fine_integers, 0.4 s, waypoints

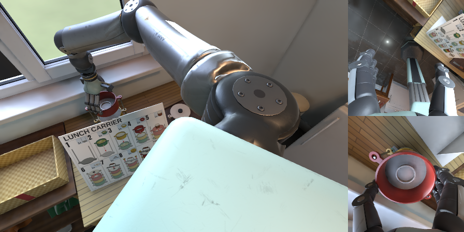R 646 -347 994, -1 0 -100, -24 97 1, 116, tips 0 -67 145, 23 62 147, 0 66 147, -23 61 147. L 452 177 1317, 0 0 -100, 0 -100 0, 126, tips 0 76 145, 23 -74 147, 0 -74 147, -23 -74 147. Base. Head -60 54. Camera 93 -64 1598, 29 -51 -81, -87 -50 0
64578,-34721,99355,3770,-31130,-75,11581,0,-6749,14473,2303,6211,14680,0,6602,14720,-2303,6139,14688,45225,17718,131679,-31406,-8,36,12610,0,7573,14487,2303,-7403,14656,0,-7403,14656,-2303,-7404,14656,0,0,0,-10458,9441

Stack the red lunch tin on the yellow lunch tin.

64578,-34721,98755,3949,-31079,12,10163,0,-3410,14736,2303,4061,14869,0,4757,15014,-2303,4089,14875,45260,17680,131695,-31411,-10,22,12610,0,7573,14487,2303,-7403,14656,0,-7403,14656,-2303,-7403,14656,10,12,0,-10416,9417
